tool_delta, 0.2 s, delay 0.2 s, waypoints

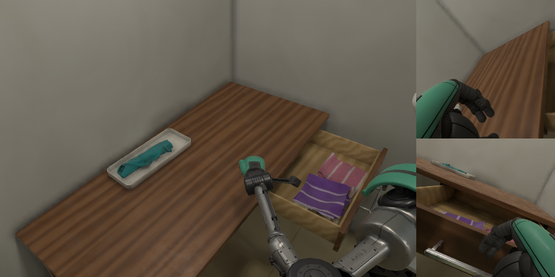R 665 964 854, -55 83 -1, -69 -45 56, 32, tips 15 23 124, 23 70 125, 6 70 125, -10 40 66, -21 39 59. L 127 771 754, 0 94 35, -3 35 -94, 22, tips 15 -28 124, 24 -65 125, 6 -66 125, -10 -40 66, -21 -39 59. Base. Camera 1708, -2 62 78, 100 4 0

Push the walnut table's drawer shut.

R501501511500500500499t500500500i500500500m500500500r500500500l501500499 L500500500499500501501t500500500i500499500m500500500r500500499l501500499 B500501500
